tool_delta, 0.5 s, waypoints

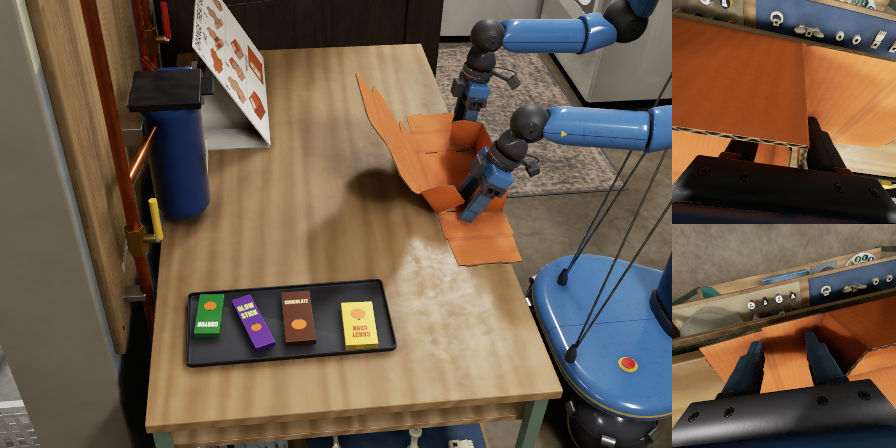R 309 1014 1553, -16 98 -13, 11 -11 -99, 51. L 280 1022 1266, -46 88 -5, 11 0 -99, 52. Base. Camera 1822, 1 65 76, 100 -1 0

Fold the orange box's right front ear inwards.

R491562510512514499501 L507500509500499500501 B500500500
